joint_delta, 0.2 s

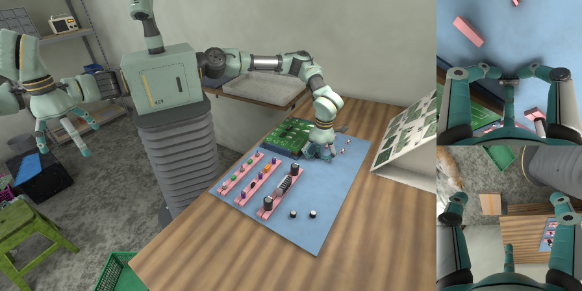R joints 111 58 -75 122 -119 144 103, 354 -281 318, 0 0 -100, 0 100 0, 142, tips 0 -82 147, 71 41 147, -71 41 147. L joints 46 80 -59 99 -127 94 12, 384 518 9, 0 0 -100, 93 38 0, 31, tips 0 24 132, 20 -11 132, -20 -11 132. Torso joints 335. Base. Camera 955 -1 624, -79 16 -59, 28 95 -12

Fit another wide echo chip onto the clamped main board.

L500500500500500500500492t500496500i496502500m504502500 B500500500
